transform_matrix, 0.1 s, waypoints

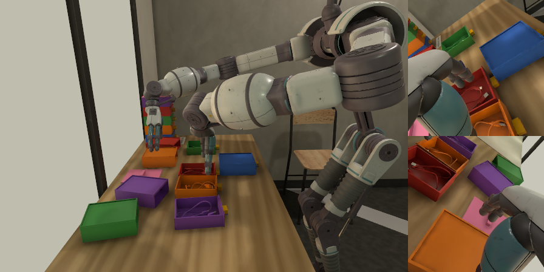R 847 8 100, -1 -1 -100, -3 100 -1, 119, tips 22 -24 146, 30 140 147, 5 140 149. L 609 278 114, 0 0 -100, -2 100 0, 119, tips 22 20 148, 30 -136 150, 6 -136 151. Base. Camera 589 1196 509, 3 -95 -31, -100 -3 -3
right matrix: -0.999 -0.030 -0.012 0.847 -0.030 1.000 -0.006 0.008 0.013 -0.005 -1.000 0.100; gripper: 0.119; thumb: 0.022 -0.024 0.146; index: 0.030 0.140 0.147; middle: 0.005 0.140 0.149
left matrix: -1.000 -0.025 0.002 0.609 -0.025 1.000 0.001 0.278 -0.002 0.001 -1.000 0.114; gripper: 0.119; thumb: 0.022 0.020 0.148; index: 0.030 -0.136 0.150; middle: 0.006 -0.136 0.151
base: 0.000 0.000 0.000

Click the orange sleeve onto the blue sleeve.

right matrix: -1.000 -0.029 0.000 0.842 -0.029 1.000 -0.004 0.018 0.000 -0.004 -1.000 0.050; thumb: 0.022 -0.022 0.147; index: 0.030 0.138 0.148; middle: 0.005 0.138 0.150
left matrix: -1.000 -0.025 0.002 0.610 -0.025 1.000 0.001 0.278 -0.002 0.001 -1.000 0.114
